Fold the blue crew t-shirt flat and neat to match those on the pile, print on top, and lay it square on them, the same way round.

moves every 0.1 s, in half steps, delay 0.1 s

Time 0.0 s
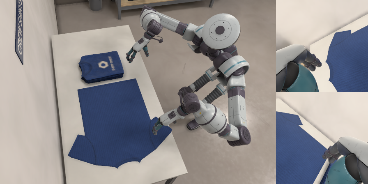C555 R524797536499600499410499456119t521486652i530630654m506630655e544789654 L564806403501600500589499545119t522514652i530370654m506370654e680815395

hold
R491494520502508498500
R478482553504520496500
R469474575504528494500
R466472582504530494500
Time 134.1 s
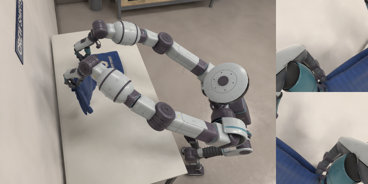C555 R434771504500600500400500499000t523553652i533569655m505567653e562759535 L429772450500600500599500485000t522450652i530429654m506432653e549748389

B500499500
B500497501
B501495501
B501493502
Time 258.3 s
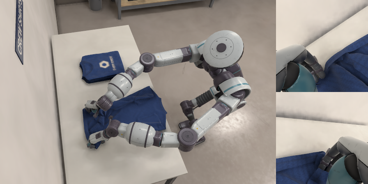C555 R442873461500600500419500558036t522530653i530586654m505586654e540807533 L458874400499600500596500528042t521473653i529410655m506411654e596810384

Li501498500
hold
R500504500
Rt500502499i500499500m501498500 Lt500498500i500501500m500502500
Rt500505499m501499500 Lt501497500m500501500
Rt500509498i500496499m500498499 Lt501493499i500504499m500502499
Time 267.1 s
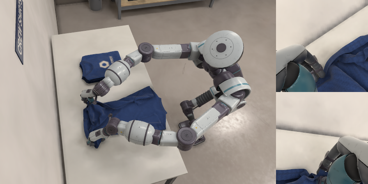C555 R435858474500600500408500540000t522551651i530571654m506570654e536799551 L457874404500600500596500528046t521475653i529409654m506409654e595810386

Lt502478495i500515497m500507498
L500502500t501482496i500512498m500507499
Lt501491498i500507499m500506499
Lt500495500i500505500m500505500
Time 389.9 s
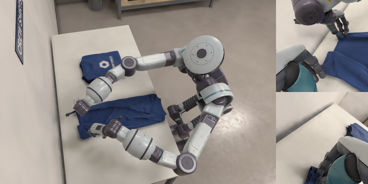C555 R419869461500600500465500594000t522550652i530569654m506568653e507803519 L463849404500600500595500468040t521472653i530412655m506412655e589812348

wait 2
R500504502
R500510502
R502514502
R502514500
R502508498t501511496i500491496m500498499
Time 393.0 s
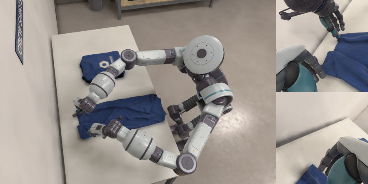C555 R424856456500600501439499579033t521531653i530585655m506585655e505794530 L463849404500600500595500468040t521472653i530412655m506412655e589812348

R514486537500464500500m500501500
R516488541500464498500
R516490541498464498500
R516490541498462498500
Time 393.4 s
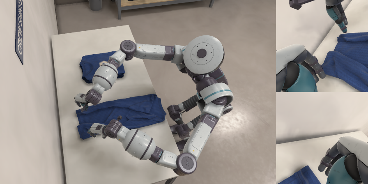C555 R427853463499600501420499561035t521531653i530585655m506586655e503790548 L463849404500600500595500468040t521472653i530412655m506412655e589812348

R516488539500462498500t501499500i500501500m500501500
R518488535500464498500
R517490531498466498500
R515492531498466498500t500499500
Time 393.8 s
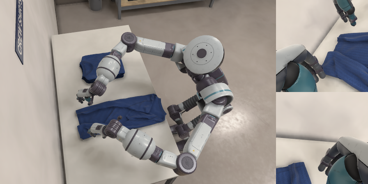C555 R431851471500600501407499537036t521530653i530586655m506586655e505787566 L463849404500600500595500468040t521472653i530412655m506412655e589812348

R515492531498466498500i500501500
R517492531498468500500
R517492529500468500500t500499500m500501500
R515494527500470498500
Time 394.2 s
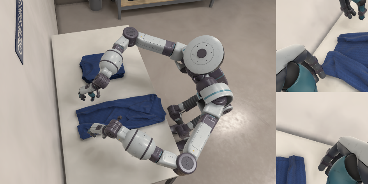C555 R434849478499600500401499513037t521529653i530587655m506587655e507787581 L463849404500600500595500468040t521472653i530412655m506412655e589812348

R515494525498472498500
R513496523498476498500
R513498523500478498500t500499500i500501500m500501500
R513498519500478498500
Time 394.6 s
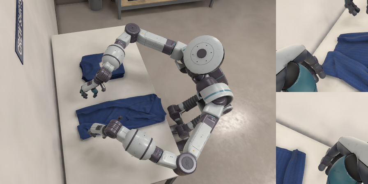C555 R438848483500600500400500493039t521529653i530587655m506588655e511788592 L463849404500600500595500468040t521472653i530412655m506412655e589812348

R511498516498482500500
R506498510498490500500
hold
hold
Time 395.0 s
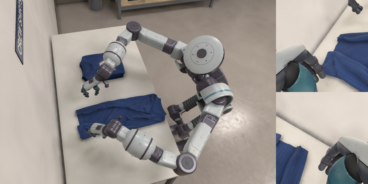C555 R440847486500600500402500480040t521528653i530588655m506588655e513789598 L463849404500600500595500468040t521472653i530412655m506412655e589812348

hold
hold
R492500494500498500500 L492500504500494500500
R485500485500496500500 L484500507500488500500
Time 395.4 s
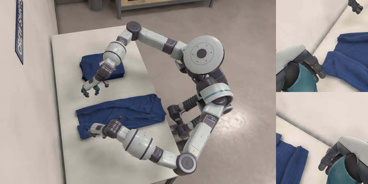C555 R440847486500600500402500480040t521528653i530588655m506588655e513789598 L463849404500600500595500468040t521472653i530412655m506412655e589812348

R481502479500494500500 L476502509500484500500
R479506475500494500500 L474504507500482500500
R477508473500492500500 L472504509500480500500
R477508473500492500500 L471504513500478500500
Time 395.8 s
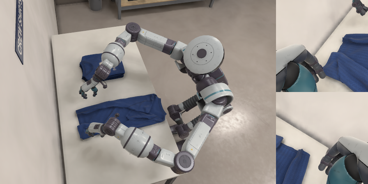C555 R436848482500600500403500476040t521528653i530588655m506588655e511790594 L458849406500600500598500478040t521472653i530412655m506412655e585811351

R477510473500492500500 L469506515498476502500
R477512471500490500500 L467510515498476502500e471492521
R477514471500490502500 L467512513500476500500m500501500
R477516473498490502500i500499500m500499500 L469514513500476500500i500501500
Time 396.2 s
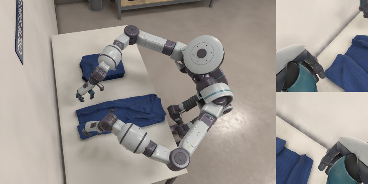C555 R431850477501600501405501470040t521528653i530588655m506588655e509791588 L452850409500600500600500495040t521472653i530412655m506412655e579811355

R479520473498492500500 L469518515498476500500
R481520475498492500500 L469518515498476502500
R481520477500494502500 L471518513500476502500
R485524479500494502500 L473520513500478500500
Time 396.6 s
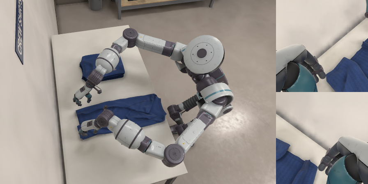C555 R427853471501600500407501464039t521528653i530587655m506588655e507794582 L445854412500600500599500512039t521472653i530413655m506412655e573811361

R487530481 L475528513498486500500
R487536485t500501500 L477536513t500499500e481510519
R491534484e495510482 L480542511e487512515
R493530488 L484538509
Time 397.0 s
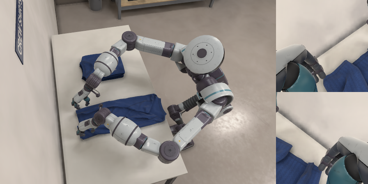C555 R423860467500600500408500461039t521528653i530587655m506588655e506797577 L440860415500600500597500523039t521472653i530413655m506412655e567813366

R496516494 L492526504
hold
hold
hold
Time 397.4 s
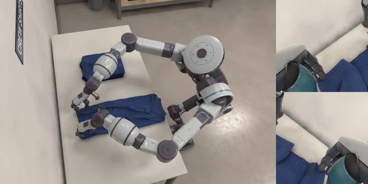C555 R422864465500600500408500462038t521529653i530587655m506588655e505798575 L438865416500600500597500523038t521471653i530413655m506412655e566815368

hold
hold
R498506498 L500508500
R498514498 L498514500
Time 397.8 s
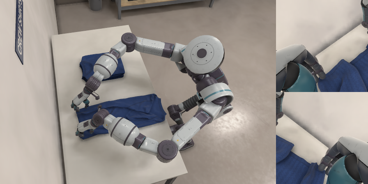C555 R422864465500600500408500462038t521529653i530587655m506588655e505798575 L438865416500600500597500523038t521471653i530413655m506412655e566815368

R498520496 L496518498
R496522496 L496520498
R494524496 L496522500500498500500
R494524498 L496522500
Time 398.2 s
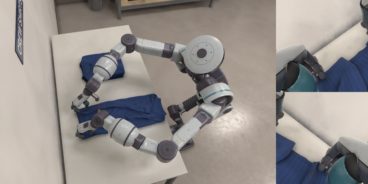C555 R422868465500600500408500461038t521529653i530587655m506588655e505800574 L437869416500600500597500523038t521471653i530413655m506412655e566817368

R496520498 L496520500
R496516498 L498518498
R498510498
hold
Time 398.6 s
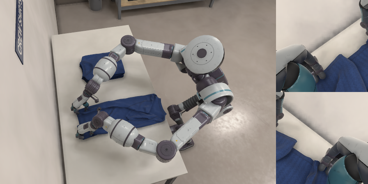C555 R421872464500600500408500462038t521529653i530587655m506587655e505802573 L437873416500600500597500523038t521471653i530413655m506413654e565819369

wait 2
Rm500500499 Lt500501500
hold
R500504500 L500504500
R500506500 L500506500
hold
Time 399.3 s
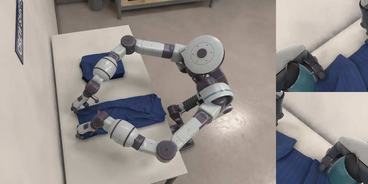C555 R421872464500600500408500462038t521529653i530587655m506587654e505802573 L437873416500600500597500524038t521471653i530413655m506413654e565819369

Rm501501501
Ri500501500
hold
hold
L498504500
R498506500 L498506500
Rm499500500
R500506500
hold
Li500500499
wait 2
Rm500500501 Lm499500500
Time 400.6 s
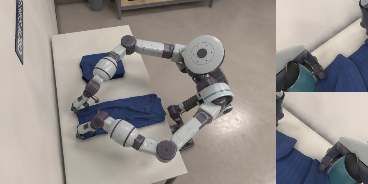C555 R421872464499600500408499462038t521529653i530587655m506587655e505803573 L437873416500600500597500524038t521471653i530413654m505413654e565820369

hold
Li500500501
Rt500501500i500499500m500498500 Lt500499500i500499501m500501500
R500506502t500503500i500498500 L502504500t500498500i500502500m501502500
R502506502t501512498i500493499m500495499 L504506500t501493499i500504499
R504506502500500500500t502520495i500487497m500493497 L504506500t501484497i500509498m501505499
R506506502t502522494i500485496m501492497 L504504502500500502500t502477494i500514497m500507498
R506504502m501493498 L504504502t501481495i500512497m500507498
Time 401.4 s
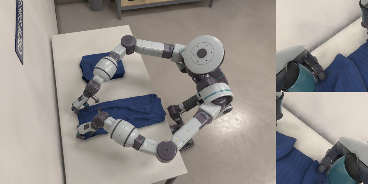C555 R421872464499600500408499462020t522540651i530579653m506582653e505803574 L437873416500600500597500524027t522464652i530417654m506416654e566820369

R504502502500500500500t500509498i500494499m500495500 L504502502t501488497i500509498m500506499e506494494
R504500502i500496499m500496500 L504502502t500494498i500506499m500505499
R504502502500500502500t500507499i500494499m500496500 L504500502t500494498i500506499m500505499
R504502502t500508497i500493498m500495499 L506502502500500502500t500493498i499507498m500504499
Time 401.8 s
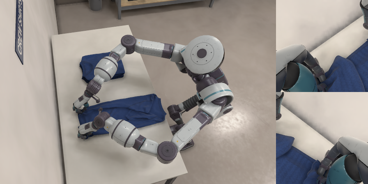C555 R422872465499600500408499462001t523552649i530572652m506575652e505803575 L438874416499600500597501524001t523447648i530427652m506424652e567819367

R506502500t501508497i500491498m500495499 L506502502i499507498m500504500
R506502500t501509497 Lt501492498i500508498m500503500
R504502502i499491497m500497500 L504502502i500509498m500503500
R504502504498500502500t501510497i499490497m500497500 L506502502498500500500t501491497i500510497m500503500
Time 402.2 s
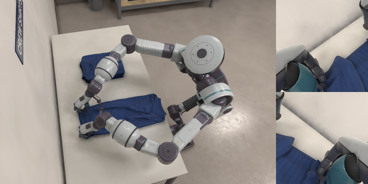C555 R424872465498600500408498462000t523552649i530571653m506570652e505803576 L439874416498600500597502524000t523447649i529428652m506428652e568820367

R504502502t501511496m500496499 Lt501490497i500511497m500503500
R506504502i500489497 L504502500m500503499
R504504502t501512496i500489496m500496499 L504502500500500502500t501489496i499512496m500504499
Ri500489496 Lt501488496
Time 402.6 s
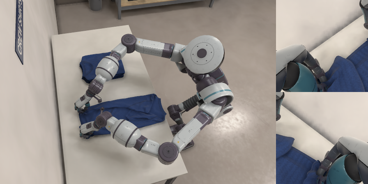C555 R425872465497600499408497461000t523552650i530570653m506569652e505803577 L440873417497600499597503524000t523447650i530428653m506430652e568820366

Rt501513495i499488496m500496499 L502504502i499513496m500504499
Rt501513495m500495499
Lt501487495
Rt501514495i500487495 Li500514495m501504499
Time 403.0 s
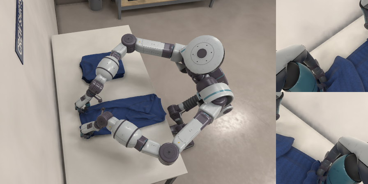C555 R425872465497600499408497461000t523552650i529570654m506568653e505803578 L441873417496600499597504524000t522447650i529428654m506432652e569820365

Rt501515495m501495498 Lt502486495
R500502502 L500502500
R504498502 L502496500m500504498
R506490502t501515494i499486495 L506490502t501485494i500515495m500505498
R508482504 L510482504
R512476503m500494498 L512476503
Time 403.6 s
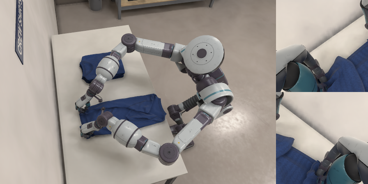C555 R426871466497600499408497462000t523553651i530569654m506567653e506802578 L441873417496600499597504524000t523447651i530428654m506432653e569820365

R514472503t502516494 L512472505
R514472503 L514472505
R512472503 L514472503
R512474503t502517493m500494497 L512474503e504482494
